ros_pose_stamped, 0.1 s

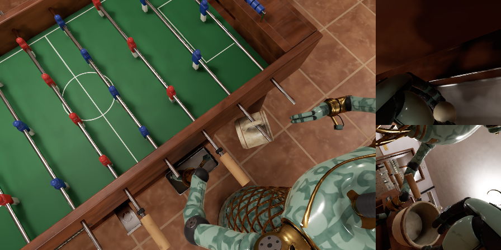R 277 -224 783, 46 72 -52, 3 57 82, 29, tips 13 18 104, 18 60 105, 4 60 105. L 373 195 623, -18 -13 -98, -75 -63 22, 28, tips 13 -17 105, 17 -58 106, 3 -58 105. Camera 242 285 1771, 24 -19 -95, -61 -79 0
right_pose: {position: {x: 0.2770, y: -0.2241, z: 0.7828}, orientation: {x: 0.125, y: 0.862, z: 0.447, w: 0.205}}
right_gripper: {position: 0.0294}
right_thumb: {thumb_x: 0.0126, thumb_y: 0.0184, thumb_z: 0.1044}
right_index: {index_x: 0.0180, index_y: 0.0605, index_z: 0.1053}
right_middle: {middle_x: 0.0038, middle_y: 0.0604, middle_z: 0.1049}
left_pose: {position: {x: 0.3730, y: 0.1950, z: 0.6226}, orientation: {x: 0.900, y: -0.421, z: -0.052, w: 0.096}}
left_gripper: {position: 0.0282}
left_thumb: {thumb_x: 0.0126, thumb_y: -0.0175, thumb_z: 0.1046}
left_index: {index_x: 0.0173, index_y: -0.0585, index_z: 0.1056}
left_middle: {middle_x: 0.0030, middle_y: -0.0580, middle_z: 0.1049}

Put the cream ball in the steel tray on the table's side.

right_pose: {position: {x: 0.2767, y: -0.2237, z: 0.7830}, orientation: {x: 0.125, y: 0.862, z: 0.446, w: 0.205}}
right_gripper: {position: 0.0295}
right_thumb: {thumb_x: 0.0132, thumb_y: 0.0188, thumb_z: 0.1042}
right_index: {index_x: 0.0180, index_y: 0.0604, index_z: 0.1053}
right_middle: {middle_x: 0.0038, middle_y: 0.0603, middle_z: 0.1049}
left_pose: {position: {x: 0.3736, y: 0.1952, z: 0.6067}, orientation: {x: 0.901, y: -0.421, z: -0.050, w: 0.095}}
left_gripper: {position: 0.0134}
left_thumb: {thumb_x: 0.0135, thumb_y: -0.0289, thumb_z: 0.1027}
left_index: {index_x: 0.0169, index_y: -0.0496, index_z: 0.1036}
left_middle: {middle_x: 0.0034, middle_y: -0.0552, middle_z: 0.1041}
